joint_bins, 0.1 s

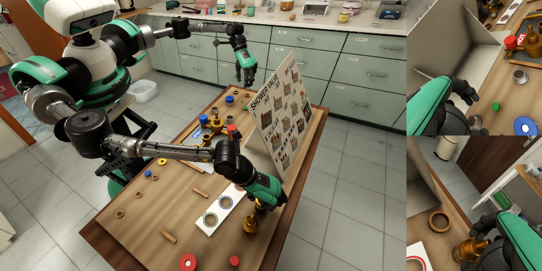R joints 96 25 -94 38 89 -47 5, 761 -239 66, 0 0 -100, 99 17 0, 42, tips 15 20 124, 24 77 125, 6 78 125, -10 40 65, -22 39 59. L joints 95 62 -80 87 101 -61 -24, 596 272 144, 0 0 -100, -70 71 0, 47, tips 15 -15 124, 23 -77 125, 6 -78 125, -10 -40 66, -21 -39 59. Torso joints 204. Base. Camera 738 -545 604, -30 66 -69, 94 34 -8

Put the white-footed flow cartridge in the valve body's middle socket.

128 128 128 128 128 128 128 124 127 123 128 128 129 128 128 130 128 128 128 128 128 128 128 128 128 128 128 128 128 128 125 128 128 128 128 128 128 128 128 128 128 128 128 128 128 128 128 128 128 128
